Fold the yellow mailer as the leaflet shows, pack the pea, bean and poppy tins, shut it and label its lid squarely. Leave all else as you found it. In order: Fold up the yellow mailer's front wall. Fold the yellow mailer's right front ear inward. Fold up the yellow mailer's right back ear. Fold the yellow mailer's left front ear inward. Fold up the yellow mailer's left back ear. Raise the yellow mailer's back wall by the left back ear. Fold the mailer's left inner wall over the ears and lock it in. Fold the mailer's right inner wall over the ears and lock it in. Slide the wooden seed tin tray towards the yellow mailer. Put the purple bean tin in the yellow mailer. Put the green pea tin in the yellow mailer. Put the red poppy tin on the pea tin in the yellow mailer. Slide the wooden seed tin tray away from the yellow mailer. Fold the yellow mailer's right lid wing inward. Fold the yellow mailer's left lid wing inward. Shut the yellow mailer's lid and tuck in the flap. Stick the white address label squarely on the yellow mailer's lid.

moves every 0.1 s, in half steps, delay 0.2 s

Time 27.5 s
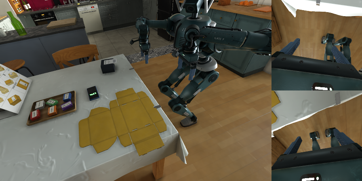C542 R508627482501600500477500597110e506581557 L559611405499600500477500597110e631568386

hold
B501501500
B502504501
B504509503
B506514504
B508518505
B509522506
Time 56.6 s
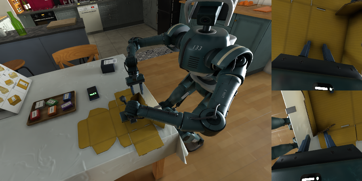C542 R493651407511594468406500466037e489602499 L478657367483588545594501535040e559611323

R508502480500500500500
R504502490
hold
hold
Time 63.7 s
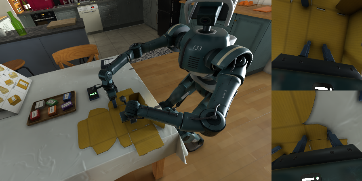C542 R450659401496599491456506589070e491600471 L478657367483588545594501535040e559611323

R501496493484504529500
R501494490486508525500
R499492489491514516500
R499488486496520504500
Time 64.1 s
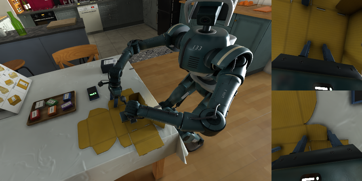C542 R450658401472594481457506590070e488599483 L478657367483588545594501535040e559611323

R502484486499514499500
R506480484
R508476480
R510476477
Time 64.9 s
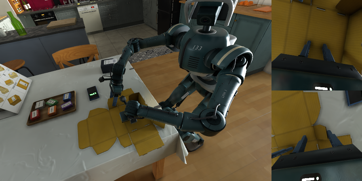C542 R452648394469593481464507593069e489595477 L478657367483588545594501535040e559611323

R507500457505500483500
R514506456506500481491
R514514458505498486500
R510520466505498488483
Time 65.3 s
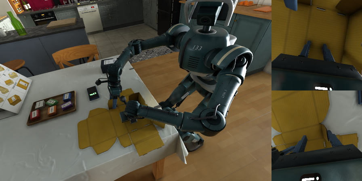C542 R454647386481597485464508593067e492594464 L478657367483588545594501535040e559611323

R509524473
R506528478500500497493
R504530484
R501530487500500500495
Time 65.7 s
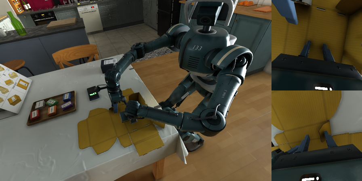C542 R457651379487598487464508593045e497597455 L478657367483588545594501535040e559611323

R498526493
R497522497
R499514499
R499504501500500500496
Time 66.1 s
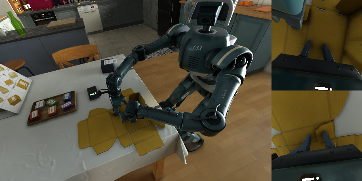C542 R457656378487598486464508593040e498599453 L478657367483588545594501535040e559611323

R492486515e487482518
R486472528500500500494e482480535
R481474542e476486544
R481486545
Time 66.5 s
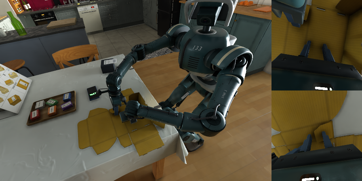C542 R456653381486598486464508593030e496597457 L478657367483588545594501535040e559611323

R486494530
hold
hold
hold
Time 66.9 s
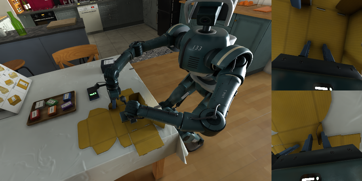C542 R454650388486598486464508593030e493596463 L478657367483588545594501535040e559611323

hold
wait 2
R497504497
hold
R499504499
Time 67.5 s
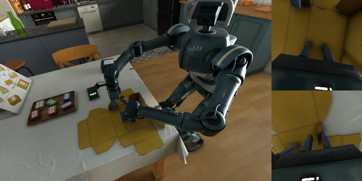C542 R453650387486598486464508593030e493596463 L478657367483588545594501535040e559611323

hold
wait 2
R520504513502502510514 L506494500497498497500
R542506528500502521527 L507454495497496497495
R553504537498500526500 L528428487491496498500
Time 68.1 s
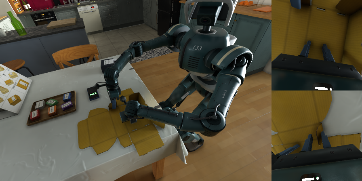C542 R454651388485598487464507593030e492596466 L478657367483588545594500535040e559610323

R555504537500500524530 L560430476484498496494
R542508522501500517500e494490530 L579444470483500495500e551456459
R524510506500500508525 L586454468484500494494
R514512494 L595472470
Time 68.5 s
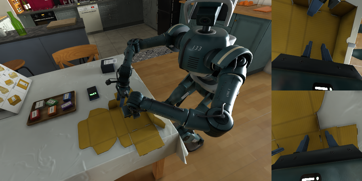C542 R465652395468594486464501593064e489594478 L487644364485592537593501537029e566602317

R508514488500500500521 L601490476497502497494
R505512486 L605500477
R505514486500500500511 L602502480500500497493
R504520490 L602506480
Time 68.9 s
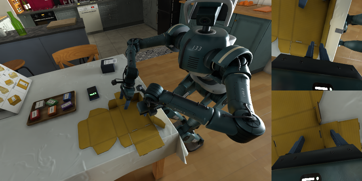C542 R468654394465593486464500593097e489595476 L508639358487594532593501536017e584600309

R502528491500500500506 L597516480
R501532493 L565544489
R503532494 L530570497501502499500
R501530496 L494554495
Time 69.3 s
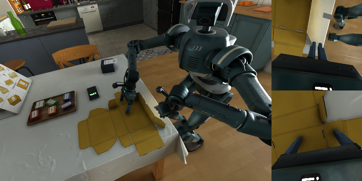C542 R469659392465593486464500593110e490598474 L529641354487594531593500537010e604599306

R503530497 L468522484500500500503e477504501
L471506487500500500503
L488500495500500500495
hold
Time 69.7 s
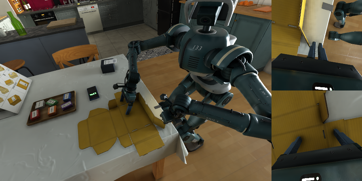C542 R469659391464592486464500593110e490598474 L527650353487594532593500536013e602600306

hold
hold
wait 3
L494504497
hold
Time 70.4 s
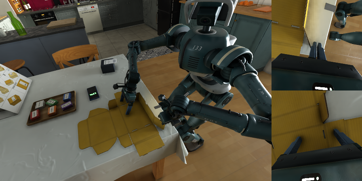C542 R469659391464592486464500593110e490598474 L527650353487594531593500536005e602600306

hold
hold
L477504487
L458504478501500499513
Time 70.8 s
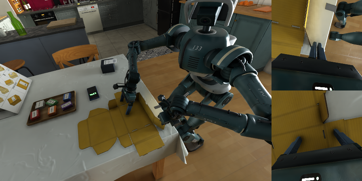C542 R469659391464592486464500593110e490598474 L527650352487594531593500536005e602600306

L455502481
L460500490500500500527
L467502497
L470502503500500500524
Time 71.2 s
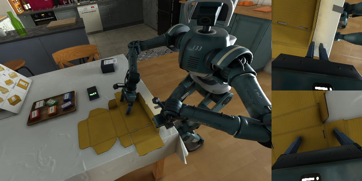C542 R469659391464592486464500593110e490598474 L518650349488594532593500536025e595602307

L472502510
L474502517500500500513
L480502522
L481502526500500500494
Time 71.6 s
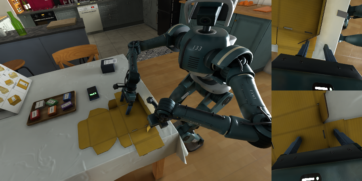C542 R469659391464592486464500593110e490598474 L513650351488594532593500536056e588603308

L483504533
L483504533500500500483
L484502532
L486502528500500500480
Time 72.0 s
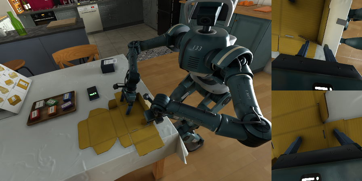C542 R469659391464592486464500593110e490598474 L509650358488594531593500536041e583604310

L490502523
L491502519
hold
L497504503
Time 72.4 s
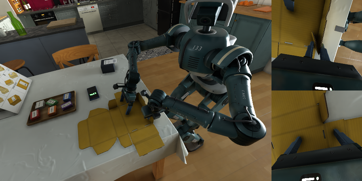C542 R469659391464592486464500593110e490598474 L507650364488594531593500536021e578605311

L499504499503500500490
L499504499503500500491e500494500
L497502497500500500500
L497502497
